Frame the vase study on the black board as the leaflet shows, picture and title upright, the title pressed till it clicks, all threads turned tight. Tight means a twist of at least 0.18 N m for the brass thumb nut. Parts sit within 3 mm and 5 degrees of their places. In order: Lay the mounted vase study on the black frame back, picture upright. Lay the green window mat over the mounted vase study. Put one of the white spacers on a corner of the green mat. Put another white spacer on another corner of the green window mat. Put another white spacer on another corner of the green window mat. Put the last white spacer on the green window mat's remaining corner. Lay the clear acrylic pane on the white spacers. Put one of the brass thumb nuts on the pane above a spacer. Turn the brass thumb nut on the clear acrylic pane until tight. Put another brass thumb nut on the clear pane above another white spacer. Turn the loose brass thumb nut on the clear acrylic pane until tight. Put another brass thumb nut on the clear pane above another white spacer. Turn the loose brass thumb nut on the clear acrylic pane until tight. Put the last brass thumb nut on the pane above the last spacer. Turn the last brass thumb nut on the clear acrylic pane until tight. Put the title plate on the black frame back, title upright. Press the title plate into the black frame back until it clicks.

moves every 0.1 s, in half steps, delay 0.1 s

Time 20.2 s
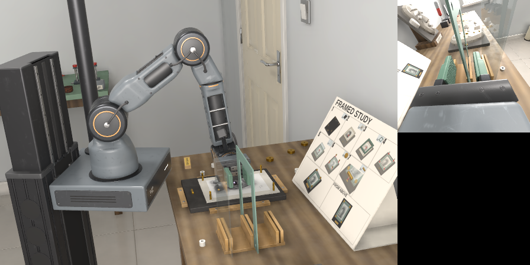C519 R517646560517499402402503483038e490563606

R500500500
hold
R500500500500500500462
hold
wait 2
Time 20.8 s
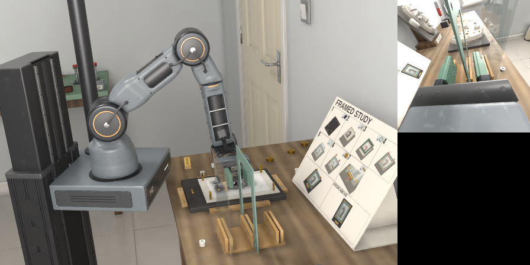C519 R517646560518499402402503482036e490563606

hold
hold
hold
hold
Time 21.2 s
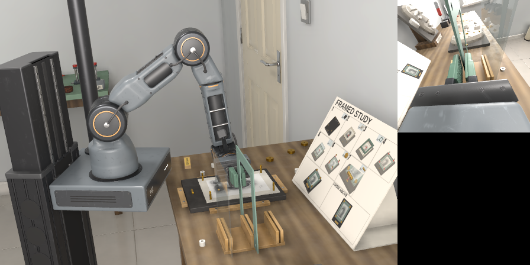C519 R517646560518499402402503482003e490563606

hold
hold
R500500500500500500500
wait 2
R500486500
R500470500
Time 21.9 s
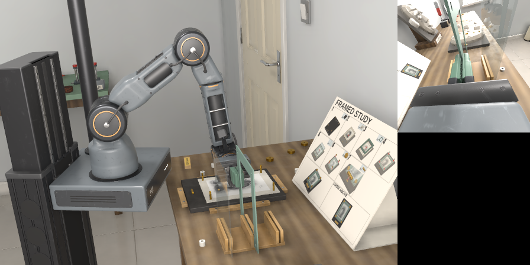C519 R517645560517500402402502483002e489562606

R498450505
R497438512499500503500
R493440538498500505500
R488450567497500508500
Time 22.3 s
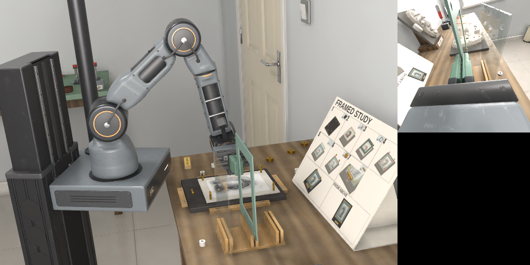C519 R516633564518500402402500482002e480552608

R483464593497500512500
R481476609496500515500
R483484613496500521500
R486492610497500528500
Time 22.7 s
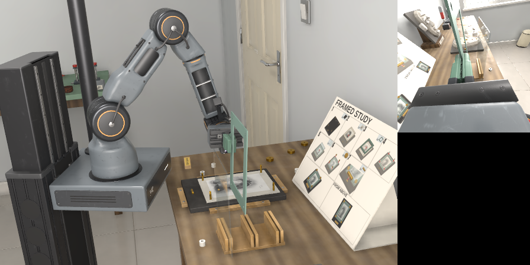C519 R512626587518500402402488482002e472549621

R493508597497500541500
R504524586495500557500
R513536577495498570500
R514542570495496577500
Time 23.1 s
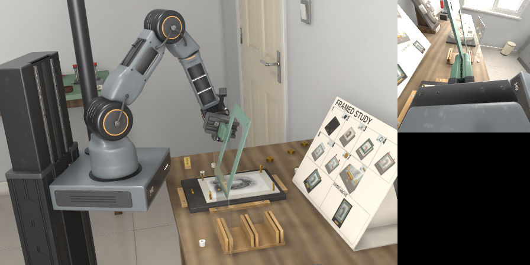C519 R512629604517503402412456483002e472553632

R515546568495494581500
R516546570495494581500
R516544570494492579500
R514546566495492577500
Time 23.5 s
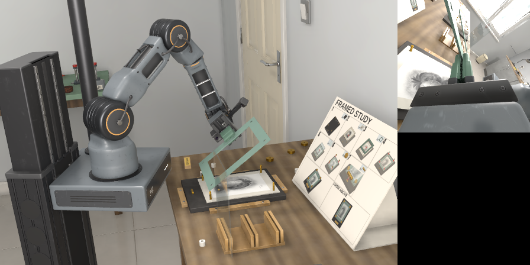C519 R515641622517510402462409484002e474563642

R512552556497492565500
R509556544497492552500
R507550525499496531500
R503538512499498513500
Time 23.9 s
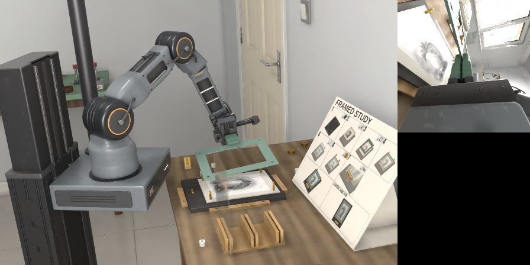C519 R517652632516514402500401485002e477573649

R501522502500498504500
hold
hold
hold
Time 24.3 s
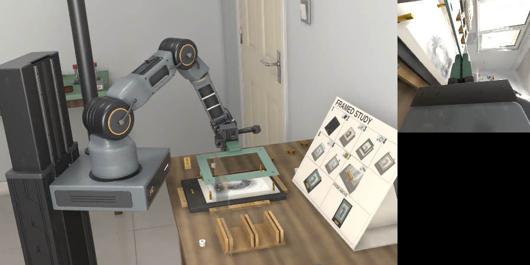C519 R518655632517515403502401485002e477575649

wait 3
R502516499496500500500
R502532499490502498500
R502538499490500498500
R500534500
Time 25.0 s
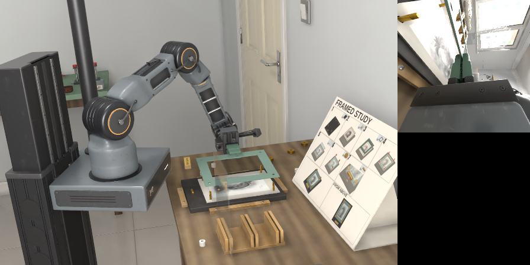C519 R518660632516510402501400490002e480582651

R500524500498500501500
R500516500
R498512501
R497508503
